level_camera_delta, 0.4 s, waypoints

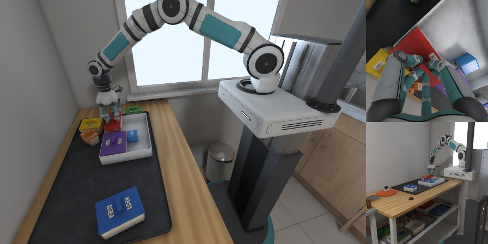R -361 452 727, 2 100 -2, 25 -3 -97, 25, tips 0 -28 145, 10 -3 147, 11 12 144, -13 12 144, -13 -4 146. Base. Camera 1428, 0 55 84, 100 -1 0

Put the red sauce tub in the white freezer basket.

R498518498500500500485t500507497i473498482m484498494r518499493l523497485 B500500500
